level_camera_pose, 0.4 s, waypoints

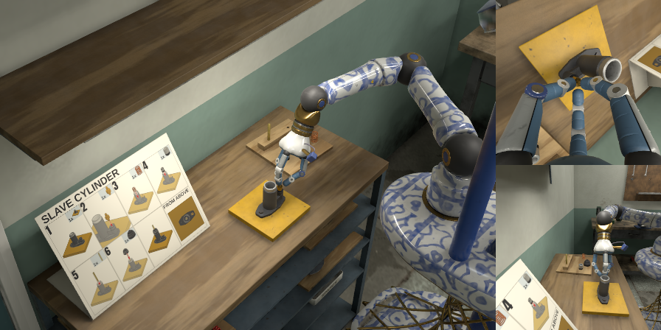R 98 1290 1367, -33 87 -37, -94 -28 19, 9, tips 0 -13 146, 10 6 146, -11 6 147. Camera 1381, 0 67 74, 100 0 0
R525822592467587463406472519009t500500500i500500500m500500500

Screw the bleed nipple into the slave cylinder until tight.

R524824591466587463426500568000t500505500i501501500m507497500
